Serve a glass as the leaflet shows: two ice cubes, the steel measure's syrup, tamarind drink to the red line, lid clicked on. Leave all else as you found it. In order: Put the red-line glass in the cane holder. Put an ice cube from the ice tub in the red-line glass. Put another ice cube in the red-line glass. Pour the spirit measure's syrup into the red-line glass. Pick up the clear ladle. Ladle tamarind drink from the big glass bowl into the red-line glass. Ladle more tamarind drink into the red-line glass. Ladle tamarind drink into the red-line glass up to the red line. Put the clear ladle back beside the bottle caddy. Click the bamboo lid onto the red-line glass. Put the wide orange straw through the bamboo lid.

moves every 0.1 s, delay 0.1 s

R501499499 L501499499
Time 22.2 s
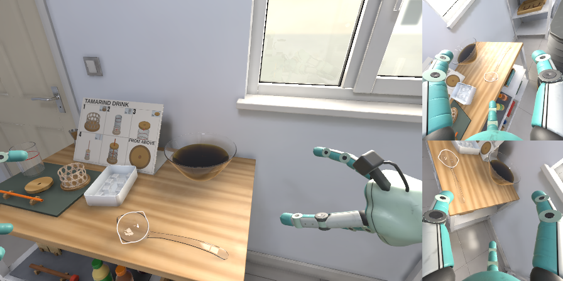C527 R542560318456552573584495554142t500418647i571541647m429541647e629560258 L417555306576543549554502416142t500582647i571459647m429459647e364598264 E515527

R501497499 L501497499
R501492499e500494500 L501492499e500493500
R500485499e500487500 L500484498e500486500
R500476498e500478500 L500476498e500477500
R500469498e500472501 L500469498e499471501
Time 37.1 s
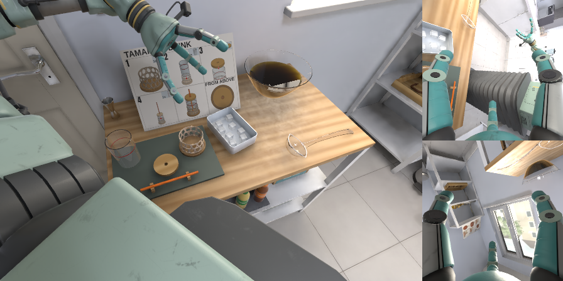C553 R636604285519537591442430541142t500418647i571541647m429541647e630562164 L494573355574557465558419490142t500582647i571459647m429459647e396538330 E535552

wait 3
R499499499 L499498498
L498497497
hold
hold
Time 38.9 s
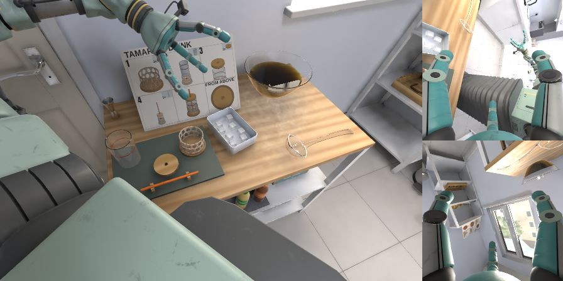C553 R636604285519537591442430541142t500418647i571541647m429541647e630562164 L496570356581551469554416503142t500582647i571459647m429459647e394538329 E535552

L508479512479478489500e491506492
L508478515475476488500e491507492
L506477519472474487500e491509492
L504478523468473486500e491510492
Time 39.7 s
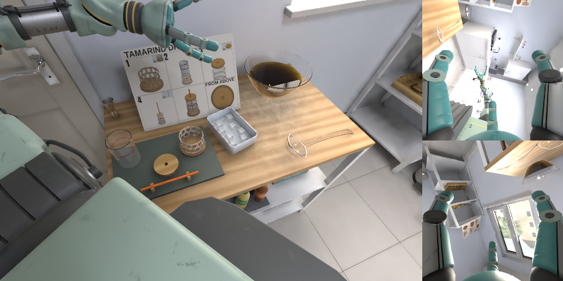C553 R636604285519537591442430541142t500418647i571541647m429541647e630562164 L501557369599516499512429569142t500582647i571459647m429459647e389543324 E535552

L495498533454474483500
L495506532452475483500e497520500
L495513530451476484500e499520502
L495520527451477485500e501520504
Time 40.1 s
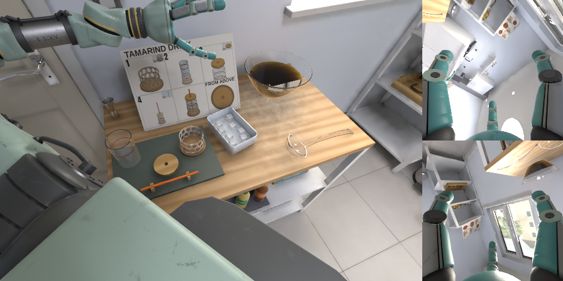C553 R636604285519537591442430541142t500418647i571541647m429541647e630562164 L500555381597503524478471593142t500582647i571459647m429459647e387547323 E535552

L497526523451478486500
L498532518452480487500
L499536512453481489500e505516507
Re502499502 L500539507455483491500e506511507
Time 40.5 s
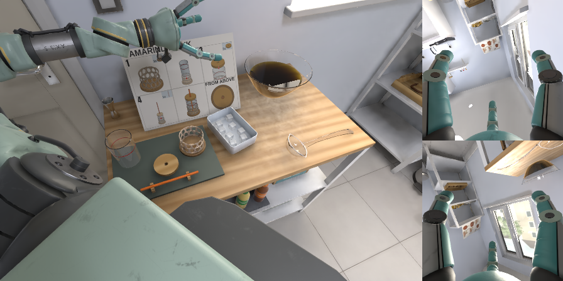C553 R636604285519537591442430541142t500418647i571541647m429541647e630562164 L499562390589506545455526586142t500582647i571459647m429459647e388553324 E535552

L501540501457484493500e506509508
L502540496460485495500e507508509
Re501501501 L503540492462486497500e508507509
L502536490467488499500e507506509
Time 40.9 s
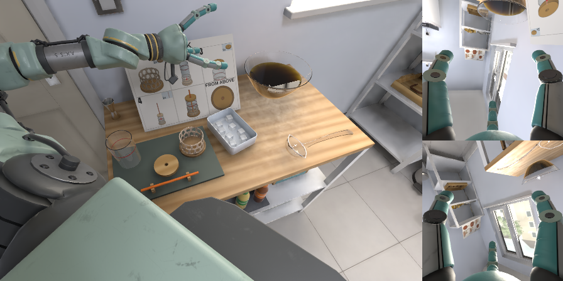C552 R634601282520537591442430542142t500418647i571541647m429541647e627559162 L498572391582522553447565555142t500582647i571459647m429459647e389554326 E535552

L502532489471490500500e507505509
L501528488475491500500e506503508
L501524488479493501500
L500518489483494501500
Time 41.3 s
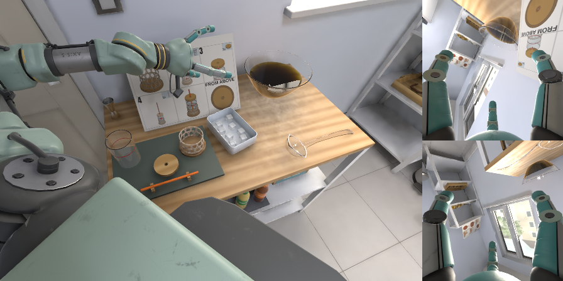C553 R636605285519537591442430541142t500418647i571541647m429541647e630563164 L499587389575539553443579522142t500582647i571459647m429459647e391558328 E535552

L500514491488496501500
L500509494492497501500
hold
hold
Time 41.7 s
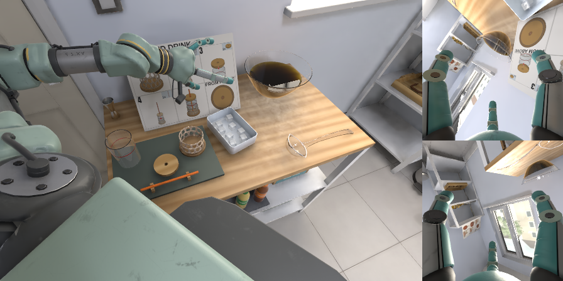C553 R636604285519537591442430541142t500418647i571541647m429541647e630562164 L499593386572548551442581506142t500582647i571459647m429459647e392558329 E535552

hold
hold
R499499498499501501500t500502500i498499500m502499500 L495500496499500501500t500497500i498501500m502501500
R499500497496501501500t500511500i491495500m509495500 L489501493497499503500t500489500i490506500m510506500
R499500494492503502500t500512500i490494500m510494500 L476505486494498508500t500488500i490506500m510506500
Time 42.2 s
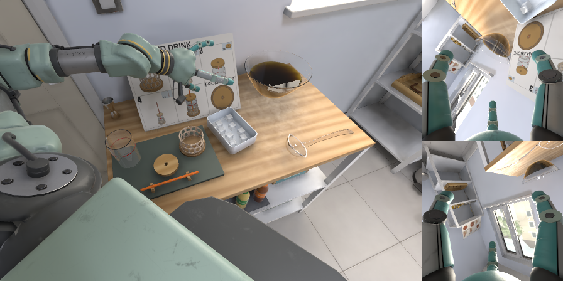C553 R636604285519537591442430541142t500419647i570541647m430541647e630562164 L499594386571549550441581504142t500581647i571459647m429459647e393559329 E535552

R498501491487504502500t500510500i491495500m509495500 L464508480490498512500t500490500i490505500m509505500
R497502489482505502500t500507499i491495499m509495499 L453512474487497516500t500493500i491505500m509505500
R495504487479506503500t500506500i491495500m509495500 L446514471485497518500t500495500i492505500m508505500
R494505487477506503500t500505500i491494500m509494500 L443516469484497519500t500495500i497502500m503502500
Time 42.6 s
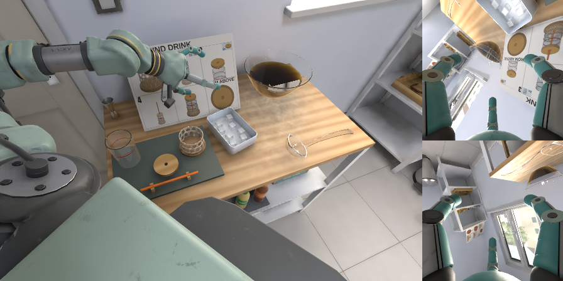C553 R636605283522547585445434551118t500432647i558534647m442534647e630561165 L490596381564560547433574496118t500567647i558466647m442466647e388555324 E535552

R494506486476506504500t500506500i490494500m510494500 L443516469484497520500t500494500i497502500m503502500
R495506487476506504500t500507500i490494500m510494500 L443517468483497520500t500496501i488507500m512507500e485487477
R496505486476506504500t500508500i490494500m510494500 L442516468483497520500t500502500i498501500m502501500e487490478
R496505487476507504500t500508500i490494500m510494500 L442516468483496520500t500499500i496502500m504502500e488490479
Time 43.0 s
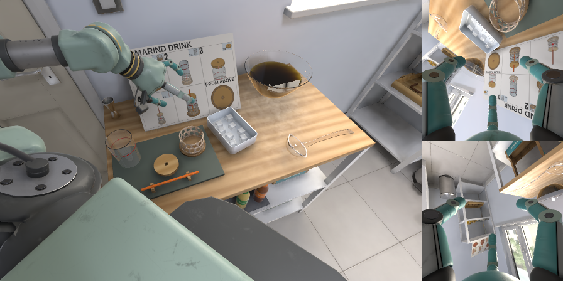C553 R635608279526568569452447570095t500440647i546526647m454526647e633561169 L472602371548579537420557482103t500561647i551471647m449471647e382548316 E535552

R496504486476507503500t500508500i490494500m510494500 L442516469483496521500t500499499i505497499m495497499
R496505487477506503500t500508500i489494500m511494500 L442517469483496521500
R497504488479506503500t500509500i489494500m511494500 L442518469483497521500i503498500m497498500
R498503491483504502500t500512500i489494500m511494500 L442518469484497520500
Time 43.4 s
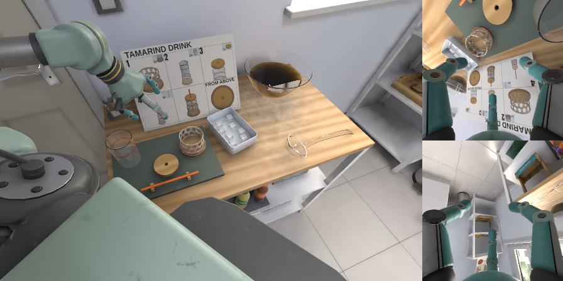C553 R634610274527584548459465584070t500450647i535520647m465520647e636563178 L454608361529593523411535470102t500560647i551471646m449471647e379545309 E535552

R498501494488503501500t500512500i490495500m510495500 L444519470484497519500
R499500496t500512500i495497500m505497500 L452521474486497517500
R499500497497501500500t500512500i497498500m503498500 L462523479489497514500
Rt500503499i495497498m505497498 L476520486493498509500
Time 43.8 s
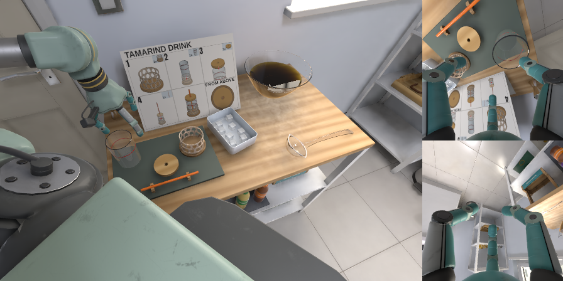C553 R633611272527590533462478590043t500464647i523513647m477513647e637563185 L436615351508599506408510463104t500560647i552470647m448470647e377540304 E535552

R500499499t500512496i482490492m518490492 L487516492
Rt500504500i499499500m502499500
Rt500512497i489494495m511494495 L498504498
Rt500499502i509505504m491505504
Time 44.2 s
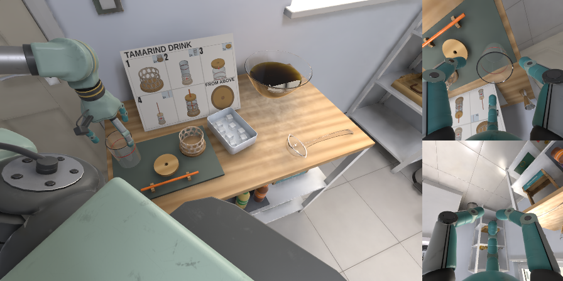C553 R633612271527591532463479590019t500476645i513507643m488507643e638563185 L429621348501600500408501461104t500560647i552470647m448470647e377540305 E535552

hold
Rt500496502
hold
Rm498501500
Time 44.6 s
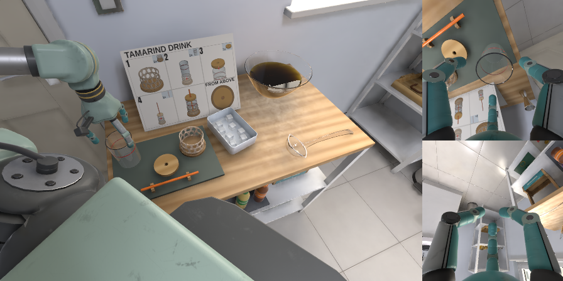C553 R633612271527591532463479590031t500475646i520512646m480511646e638563185 L429621348501600500408501461104t500560647i552470647m448470647e377540305 E535552

hold
R500498498
hold
hold
R499499498
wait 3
L500501499
L499505499
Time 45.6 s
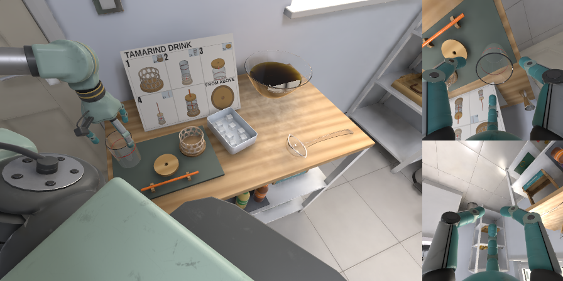C553 R633611271527591533463479590033t500475646i521512647m478513647e638563185 L429621348501600500408501461104t500560647i552470647m448470647e377540305 E535552

L499512499
L498519499
L498524499
L498525499
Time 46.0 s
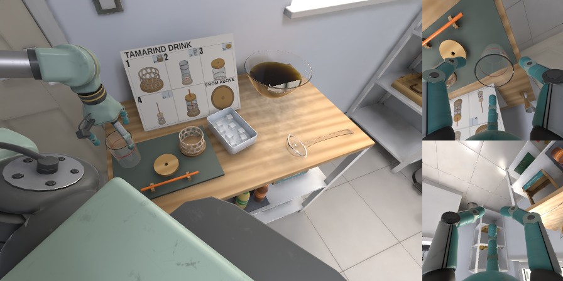C553 R633611271527591533463479590033t500475646i521512647m478513647e638563185 L429624348501600500408501461104t500560647i552470647m448470647e378540306 E535552

L498521499
L499514498
hold
L500503498
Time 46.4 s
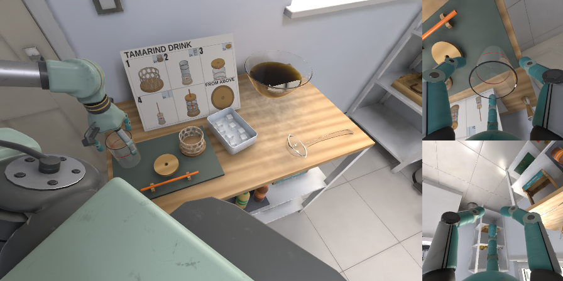C553 R633611271527591532463479590033t500475646i521512647m478513647e638563185 L428631348501600500408501461104t500560647i552470647m448470647e379542308 E535552

L500500499
Lt500494500i497502500m503502500
Lt500493500i496502500m504502500
Li496502500
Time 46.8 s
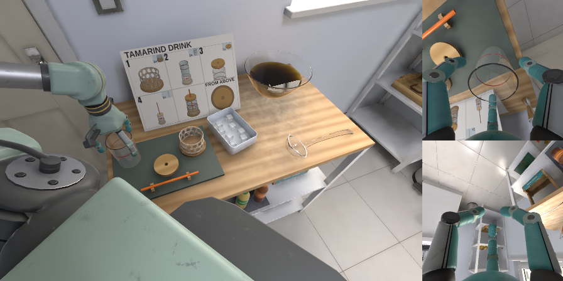C553 R633611271527591533463479590033t500475646i521512647m478513647e638563185 L428632348501600500408501461103t500559647i551470647m448470647e379543308 E535552

Lt500498500i496502500m504502500
Li496503500m504502500
Li496503500m504502500
Lt500498500i496503500m504503500
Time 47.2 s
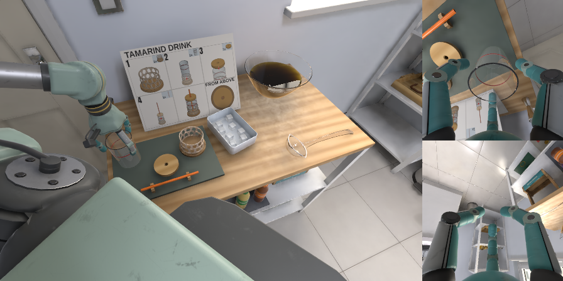C553 R633611271527591533463479590033t500475646i521512647m478513647e638563185 L428632348501600500408501461091t500554647i546473647m454473647e379543308 E535552

Lt500497500i496502500m504503500
Lt500496500i496502500m504503500
Lt500495500i496502500m504502500
Lt500495500i496503500m504502500
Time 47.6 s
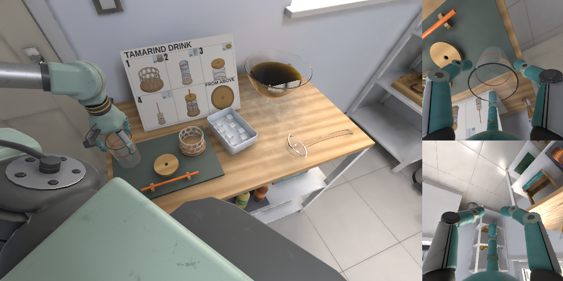C553 R633611271527591532463479590033t500475646i521512647m478513647e638563185 L428632348501600500408501461082t500550647i541476647m458476647e379543308 E535552

Lt500495500i496503500m504502500
Lt500495500i496503500m504503500
Lt500497499i496502499m504502499
Lt500490498i487507497m513507497
Lt500483497i479512494m521512494
Lt500481496i476514493m524514493
hold
Li477513493
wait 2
L500495499
L501490499e499503498
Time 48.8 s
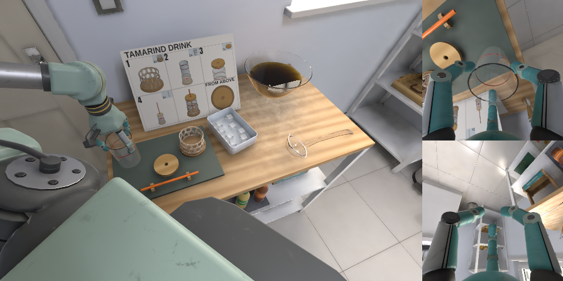C553 R633611271527591533463479590033t500475646i521512647m478513647e638563185 L428633348500600500408500461072t500545646i538478646m462478646e379543308 E535552

L506481501500500501500
L515473503
L530466508
L545464512
